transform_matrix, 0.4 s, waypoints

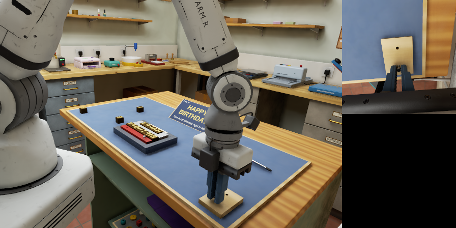R 175 -392 40, -1 -1 -100, -50 -87 1, 9. Base. Camera -251 -420 360, 90 28 -33, 32 -95 5
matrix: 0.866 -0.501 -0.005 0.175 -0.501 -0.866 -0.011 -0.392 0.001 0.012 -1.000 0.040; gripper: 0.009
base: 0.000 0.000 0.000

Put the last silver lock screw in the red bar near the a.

matrix: 0.866 -0.501 -0.005 0.175 -0.501 -0.865 -0.011 -0.392 0.001 0.012 -1.000 0.047; gripper: 0.005
